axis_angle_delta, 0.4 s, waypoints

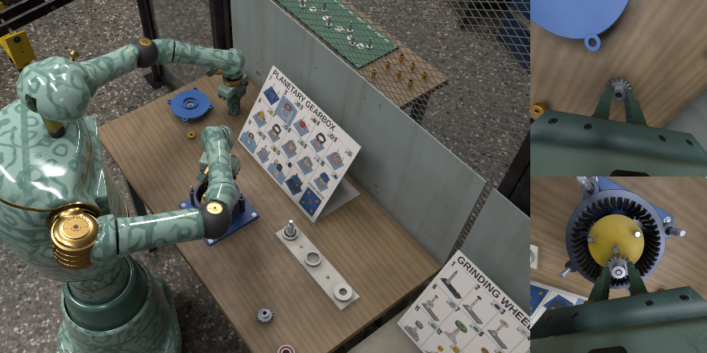R 439 49 96, 0 -1 -100, -84 54 0, 29. L 570 424 31, 0 0 -100, 79 61 0, 23. Base. Camera 281 -987 1511, 16 58 -80, 96 -28 0

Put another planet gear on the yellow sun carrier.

right position: 0.1 -1.0 3.3; rotation: 0.01 -0.15 0.99 0.4; gripper: 3.8
left position: -0.6 -1.7 2.9; rotation: 0.01 -0.27 -0.96 0.5; gripper: 1.2
